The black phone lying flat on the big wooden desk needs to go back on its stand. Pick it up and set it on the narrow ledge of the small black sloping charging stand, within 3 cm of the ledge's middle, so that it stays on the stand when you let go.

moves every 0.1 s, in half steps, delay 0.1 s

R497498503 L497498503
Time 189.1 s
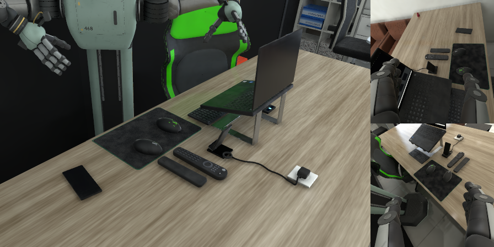C533 R407612521571567520518510402126t500425645i523574647m500574647r477574647e305587557 L546599559482566427417529548126t500576645i523426647m500426647r477426647e552585678

Li500498499r500498499
Li500490495r500490495
R499500501 L499498501i500486493r500486493
Li500480489r500480489
Li500485491r500485491
Li500487491r500487491
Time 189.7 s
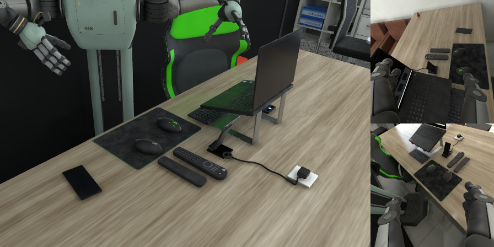C533 R407612521571567520518511402126t500425645i523574647m500574647r477574647e305587557 L546599559482566427417529548126t500576645i523415642m500426647r477415642e552585678

Li500491493r500491493
hold
hold
L491508498497500500500t500496500m500504500
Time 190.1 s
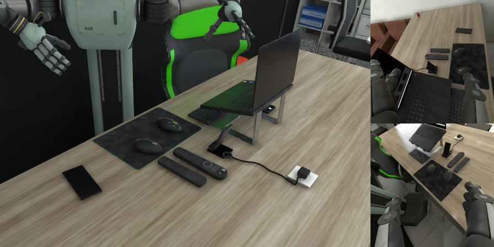C533 R407612521571567520518511402126t500425645i523574647m500574647r477574647e305587557 L546599559482566427417529548126t500576645i523399630m500426647r477399630e552585678

L481522488494502500500t500493500m500508500
L472538478492504500500t500490500m500510500
L461552468489504501500t500489500m500510500
L452562460489504501500t500491500m500510500
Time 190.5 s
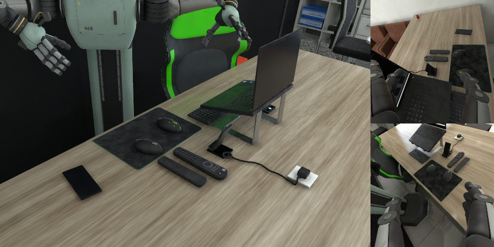C533 R407612521571567520518511402126t500425645i523574647m500574647r477574647e305587557 L542604556480564426418531548118t500569645i523398630m500434647r477398630e552587679

L442566454487504502500t500492500m500511500
L436568451487502502500t500494500m500504500
L435568450487502502500t500494499m500504500
L433562449490500502500t500500499
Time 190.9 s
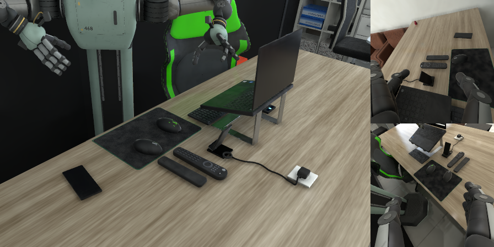C533 R407612521571567520518511402126t500425645i523574647m500574647r477574647e305587557 L531619545478557421419534547096t500559646i523398630m500445647r477398630e553591676

L432560447492498503500t500498501i500501501m500513500r500501501
L430558446495496503500t500502500i500500499m500501500r500500499
L427556446495494503500t500498500m500499500
L425550446497494503500t500497500i500499499m500501500r500499499
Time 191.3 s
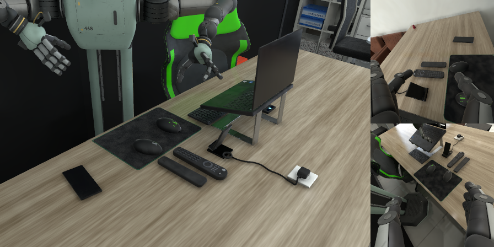C533 R407612521571567520518511402126t500425645i523574647m500574647r477574647e305587557 L518631535477552418418535545089t500558646i523398630m500451647r477398630e559592663

L422548444499492504500t500496499m500498499
L422544444499490504500i500497498m500499500r500497498
L420542445502490504500i500496497r500496497
L437530457502492504500i500498498r500498498
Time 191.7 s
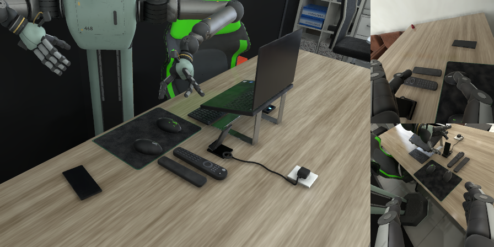C533 R407612521571567520518511402126t500425645i523574647m500574647r477574647e305587557 L500643520480550416414533539087t500554645i523400631m500449647r477400631e563597639

L465514477500494503500
L483504493i500499499r500499499
L487502497500498500500
L483502493e494524473
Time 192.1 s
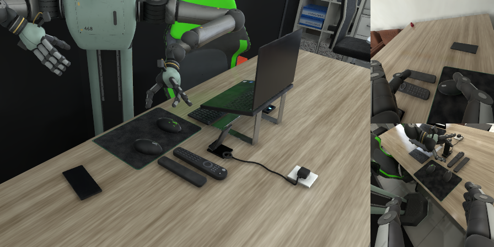C533 R407612521571567520518511402126t500425645i523574647m500574647r477574647e305587557 L491648513483550415412530536088t500553645i523399631m500448647r477399631e562601624

L480502490e492544476
L488506492501498501500e491556486
L494504495501496501500e491554489
L491502495e488552487
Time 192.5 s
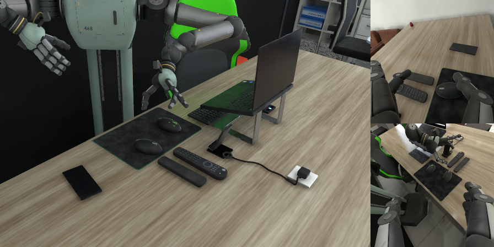C533 R407612521571567520518511402126t500425645i523574647m500574647r477574647e305587557 L488649511484551415411530535088t500553645i523399630m500448647r477399630e561608620

L487502494500498500500e486546482
L490504494501498501500e485546484
L490504494501496501500e483546483
L487504494e485536481
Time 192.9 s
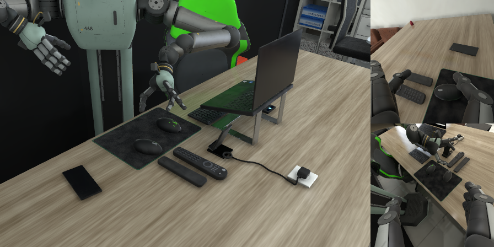C533 R407612521571567520518511402126t500425645i523574647m500574647r477574647e305587557 L486650510485551415410529534088t500553645i523399630m500448647r477399630e558619617

L487502494500498500500e485536484
L477506487501496501500e466568469
L460512475503492503500e430614449
L450518466504488504500e404626436
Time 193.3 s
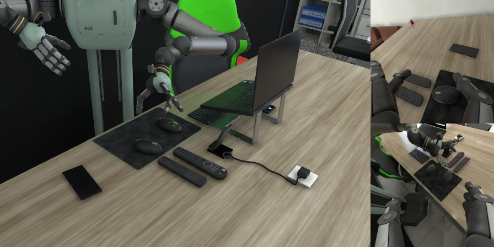C533 R407612521571567520518511402126t500425645i523574647m500574647r477574647e305587557 L483651507486552416409528532088t500553645i523399630m500448647r477399630e554629613

L445520462506486505500e391612433
L437520457506484505500e374598431
L431518454509482505500e370580430
L422520449510478506500e357562435
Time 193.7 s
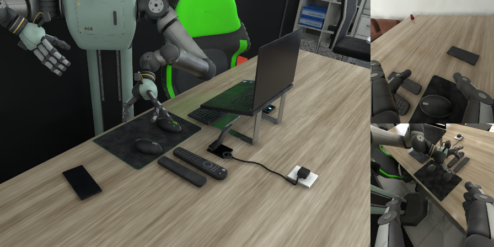C533 R407612521571567520518511402126t500425645i523574647m500574647r477574647e305587557 L472656498492555417406523524088t500554645i523399630m500448647r477399630e531653600

L416522444512474508500e372540442
L415526446513472509500e402510442
L419526447513470509500e430482438
L423526448513468509500e440468436
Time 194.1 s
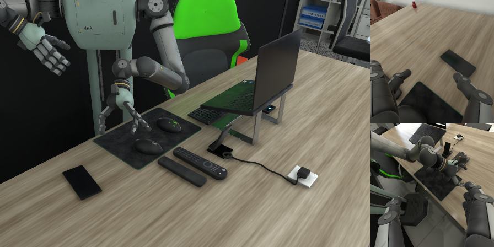C533 R407612521571567520518511402126t500425645i523574647m500574647r477574647e305587557 L454662486503562422401515508088t500554645i523399630m500448647r477399630e503663587

L432526450512466511500e443462438
L439526454510466509500e440460444
L445530456510466509500e433460449
L455532463510466509500e432462459
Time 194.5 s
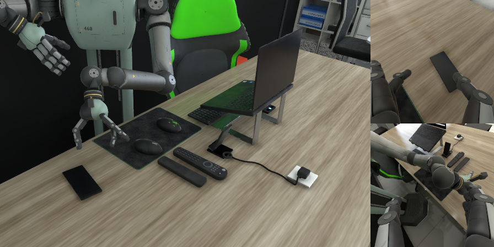C533 R407612521571567520518511402126t500425645i523574647m500574647r477574647e305587557 L438668474516571431402508484088t500554645i523399630m500448647r477399630e488656574

L458536466509466511500e427462465
L467538471506466508500e426464472
L474542475506466508500
L483544480505468507500
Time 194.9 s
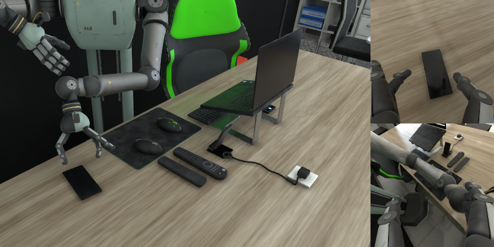C533 R407612521571567520518511402126t500425645i523574647m500574647r477574647e305587557 L429677467527578443408503460088t500554645i523399630m500448647r477399630e472648566

L491542484503470505500
L497536489502476504500e439472497
L500526494500484503500
L501516501499490501500
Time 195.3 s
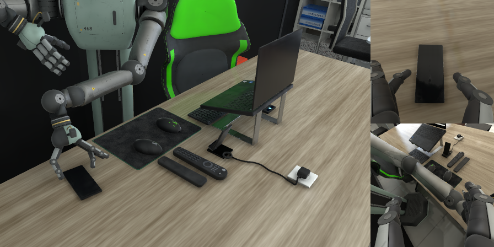C533 R407612521571567520518511402126t500425645i523574647m500574647r477574647e305587557 L425687463535581453419501441088t500554645i523399630m500448647r477399630e458641564

hold
hold
hold
hold
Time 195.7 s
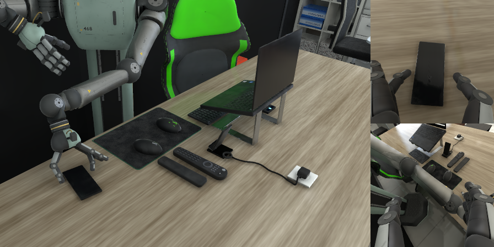C533 R407612521571567520518511402126t500425645i523574647m500574647r477574647e305587557 L425689463536581455422500438088t500554645i523399630m500448647r477399630e455640564

hold
L503496503
L504496504
L503496505
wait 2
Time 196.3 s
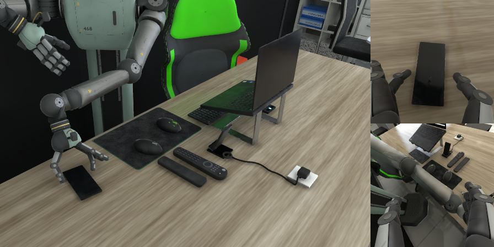C533 R407612521571567520518511402126t500425645i523574647m500574647r477574647e305587557 L426689463536581455422500438088t500554645i523399630m500448647r477399630e456641564

L509504502500502500500
L513512501
L513518501
L509520502
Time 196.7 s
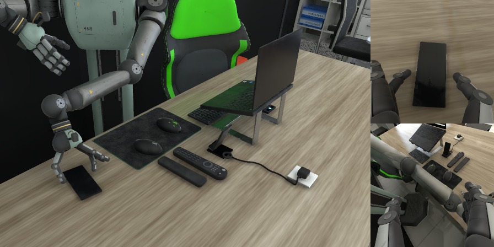C533 R407612521571567520518511402126t500425645i523574647m500574647r477574647e305587557 L427690463536581454421500439088t500554645i523399630m500448647r477399630e457641564

L504514504
L502508504
hold
hold
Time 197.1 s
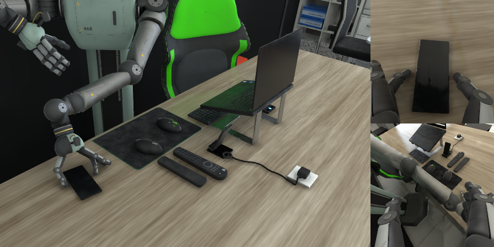C533 R407612521571567520518511402126t500425645i523574647m500574647r477574647e305587557 L427694463536581454421500439088t500554645i523399630m500448647r477399630e457642565

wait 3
L503502503
L503504503
Lt500501501
hold
Lm500499500
Lm500499499
Lt500499500m500501500
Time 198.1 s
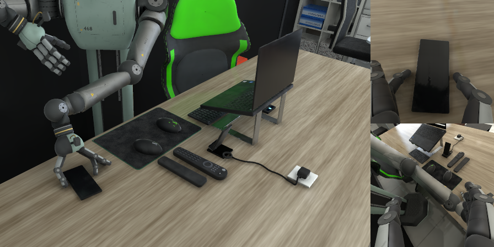C533 R407612521571567520518511402126t500425645i523574647m500574647r477574647e305587557 L427694463535581454421500439088t500553645i523399630m500448647r477399630e457642565

L504502501t500496500m500505500
L504498501
L503496503t500496500
Lt500496500m500505500
Lm500505500
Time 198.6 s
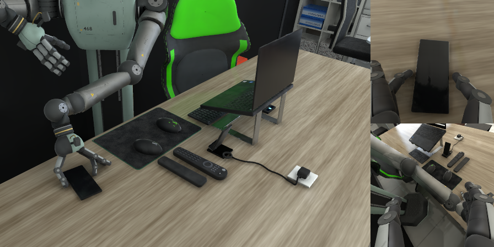C533 R407612521571567520518511402126t500425645i523574647m500574647r477574647e305587557 L427694463535581454421500439082t500551645i523399630m500452647r477399630e457642565

Lt500497500m500505500
Lt500497500m500505500
Lt500497500m500505500
Lt500497500m500505500
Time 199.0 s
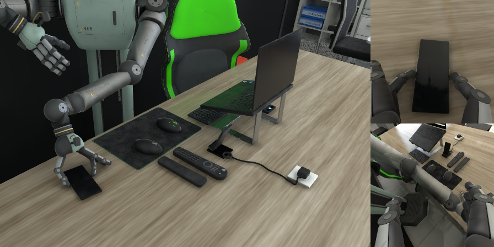C533 R407612521571567520518511402126t500425645i523574647m500574647r477574647e305587557 L427694463536581454421500439073t500548645i523399630m500458647r477399630e457642565

Lt500496500m500499500
Lm500499500
Lt500493500i500500499m500513499r500500499
L503496503t500484498i500503502m500527495r500503502
Lt500476496i500506505m500537490r500506505
Li500506505r500506505
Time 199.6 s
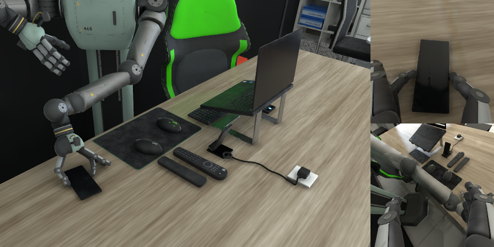C533 R407612521571567520518511402126t500425645i523574647m500574647r477574647e305587557 L427694463536581454421500439067t500545645i523402633m500460647r477402633e457642565

Lt500480497i500504503m500529492r500504503
L501502501t500481497i500503502r500503502
Lt500480496m500528491
Lt500480496i500502502m500529490r500502502
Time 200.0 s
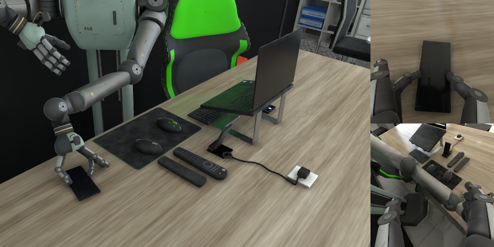C533 R407612521571567520518511402126t500425645i523574647m500574647r477574647e305587557 L427693463536581454421500439052t500539645i523409638m500469646r477409638e457642565

Li500504502m500530490r500504502
hold
Li500501500r500501500
L503500503
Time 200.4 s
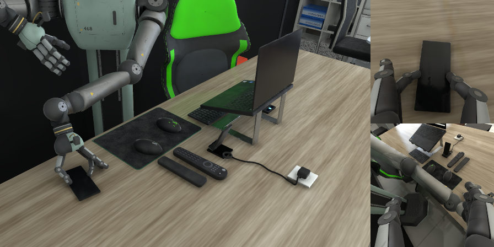C533 R407612521571567520518511402126t500425645i523574647m500574647r477574647e305587557 L427693463536581454421500439052t500538645i523413641m500469646r477412641e456642564

L504488504
L506474505500502500500
L510456506503508497500
L518444513507514493500
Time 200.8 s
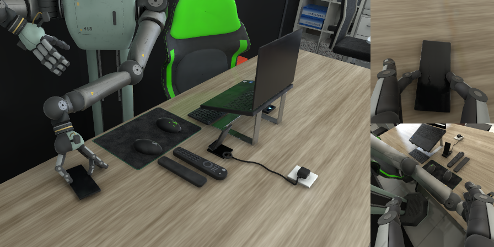C533 R407612521571567520518511402126t500425645i523574647m500574647r477574647e305587557 L428691463536582455421501439052t500538645i523417644m500469646r477416643e458642564

L525444517509522487500
L532450521513528482500
L538456523514530481500
L541460523514530481500
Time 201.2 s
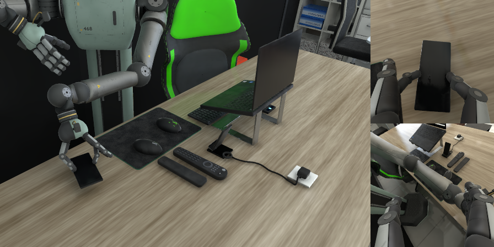C533 R407612521571567520518511402126t500425645i523574647m500574647r477574647e305587557 L433680466537581454413513453052t500539645i523417644m500469646r477416643e466644564

L544464526516528482500
L546466527516530482500
L547468526516530482500
L548472527514530481500
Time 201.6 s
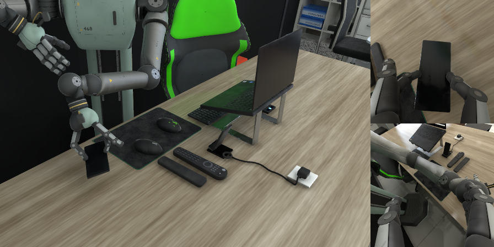C533 R407612521571567520518511402126t500425645i523574647m500574647r477574647e305587557 L441672470538581455408528472052t500539645i523417644m500469646r477416643e476647565

L548474527513528482500
L550476528516528482500
L550476528516528482500
L550478528516528482500
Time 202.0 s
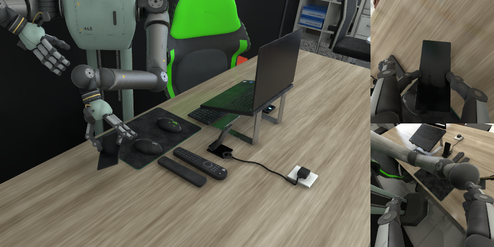C533 R407612521571567520518511402126t500425645i523574647m500574647r477574647e305587557 L453666477539580455410544501052t500539645i523417644m500469646r477416643e483651568

L550480528516528482500
L551482530516530482500e511520521
L553482528516530482500
L553484528516528482500
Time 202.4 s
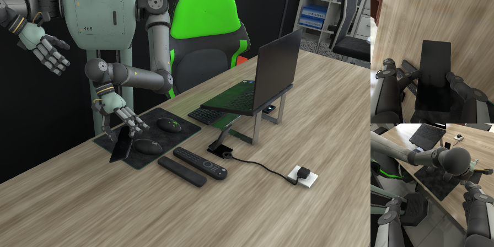C533 R407612521571567520518511402126t500425645i523574647m500574647r477574647e305587557 L464662483540580456420555526052t500539645i523417644m500469646r477416643e488655573

L553484528516528482500
L553484528516528482500
L551486527516528482500
L553488528516530482500
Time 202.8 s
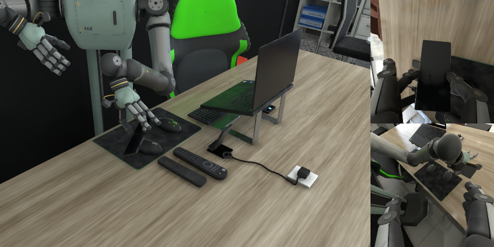C533 R407612521571567520518511402126t500425645i523574647m500574647r477574647e305587557 L475659488542580456436560549052t500539645i523417644m500469646r477416643e490660578

L553490528517530483500e525512520
L553490528517528483500e542504519
L554490529517528481500e549500520
L553492528517528481500e545502521
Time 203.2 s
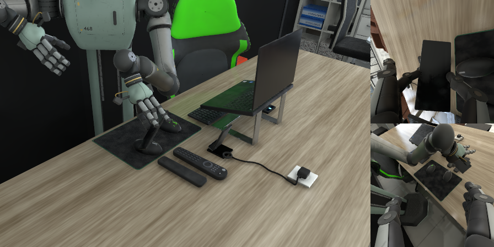C533 R407612521571567520518511402126t500425645i523574647m500574647r477574647e305587557 L485657493543580457455560566052t500539645i523417644m500469646r477416643e496663583

L552492525517528483500e535504521
L554492527517530483500e524508524
L554494527517528483500e514512526
L554496527516528482500e508512524
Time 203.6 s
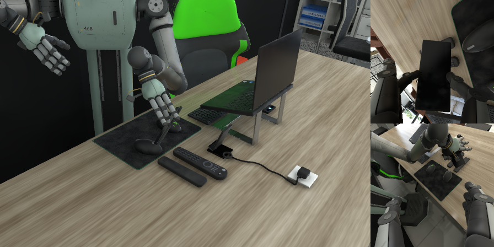C533 R407612521571567520518511402126t500425645i523574647m500574647r477574647e305587557 L498656500544579458483554582052t500539645i523417644m500469646r477416643e504664589

L555496525516528482500
L554498524517528483500
L554498524519528482500
R500498503 L554500524519528482500
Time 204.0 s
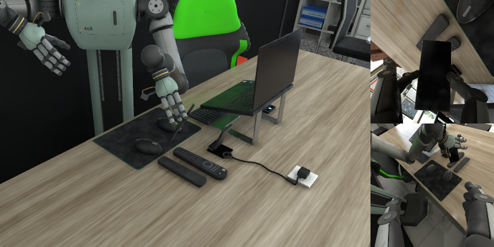C533 R407612521571567520518511402126t500425645i523574647m500574647r477574647e305587557 L510655505546578458508543590052t500539645i523417644m500469646r477416643e505667594

L555502522517528483500
L555504522517528483500
L555508519517528483500
L556510518519528482500
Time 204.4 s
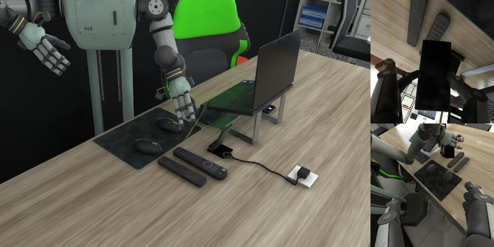C533 R407612521571567520518511402126t500425645i523574647m500574647r477574647e305587557 L522656510547578459532528591052t500539645i523417644m500469646r477416643e505670599

L555514517520528483500
L553516512517528483500
L543518509515524486500
L533516505512518489500
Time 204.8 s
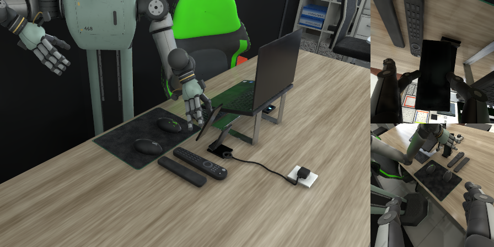C533 R407612521571567520518511402126t500425645i523574647m500574647r477574647e305587557 L534659513549578460553509584052t500539645i523417644m500469646r477416643e506671604

L516508500505510494500
hold
hold
hold
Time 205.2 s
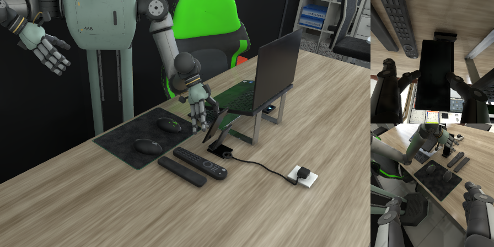C533 R407612521571567520518511402126t500425645i523574647m500574647r477574647e305587557 L539662513549577460561502579052t500539645i523417644m500469646r477416643e506672605

hold
hold
L497498503
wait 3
L513500503
